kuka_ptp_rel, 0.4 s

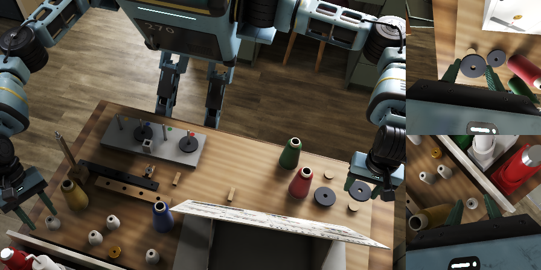R joints 112 17 -86 40 104 -63 -42, 739 -136 77, 25 44 -86, 86 -51 0, 48. L joints 135 85 -110 85 92 -86 -3, 435 612 96, 1 -1 -100, -4 -100 1, 57. Torso joints 385. Base. Camera 985 360 966, -56 -17 -81, -30 95 0

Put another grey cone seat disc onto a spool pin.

L: PTP_REL {A1 2.40, A2 0.23, A3 6.14, A4 14.33, A5 0.79, A6 -7.90, A7 6.99}
L: GRIP(46.7)
